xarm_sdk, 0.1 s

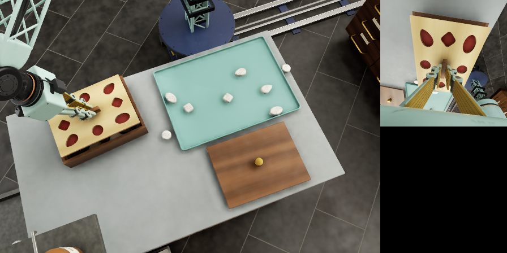R 711 -668 134, -3 32 -95, -100 -9 0, 13. Camera 1200 -471 1083, -31 10 -94, 35 94 -2
arm.set_servo_cartesian([711.3, -668.4, 134.0, 180.0, 18.7, -84.9])
arm.set_gripper_position(63)

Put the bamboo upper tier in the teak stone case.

arm.set_servo_cartesian([710.9, -669.3, 133.1, 180.0, 18.7, -85.0])
arm.set_gripper_position(0)
